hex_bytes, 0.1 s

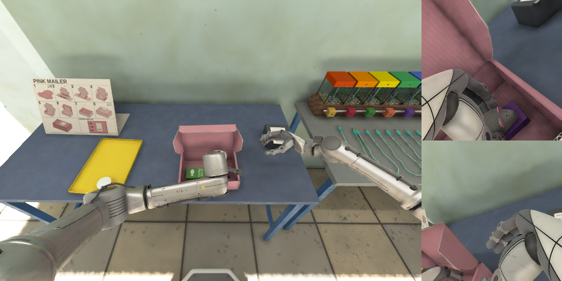R 227 563 475, -90 42 -10, -9 4 100, 48, tips 13 19 134, 25 83 135, 7 83 135, -11 84 131. L 43 689 437, -1 100 0, -14 0 -99, 32, tips 14 -25 134, 26 -73 136, 6 -75 135, -11 -68 131. Base. Head 0 48. Camera 729, 0 74 67, 100 0 0

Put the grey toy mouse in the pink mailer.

80080080080080080089A800800800800800800800800800800800800800800800800800800D5080D84D80D8087CC8047F87DB802800800800800800800800800
